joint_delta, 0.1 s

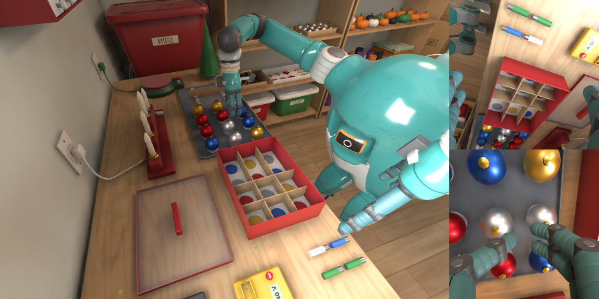R joints 119 88 -74 116 113 -87 -35, 449 -234 114, 1 14 -99, 0 99 14, 14, tips 0 -16 146, 12 15 147, -12 15 147. L joints 39 132 12 118 -36 78 57, 370 252 221, 9 -25 -97, 95 33 1, 126, tips 0 75 145, 12 -74 147, -12 -74 147. Torso joints 383. Base. Camera 655 364 534, -20 -70 -69, -95 30 -4

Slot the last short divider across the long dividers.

R469567509476504484408501t500500500i500500500m500500500 L500501500500500500500500 B500500500
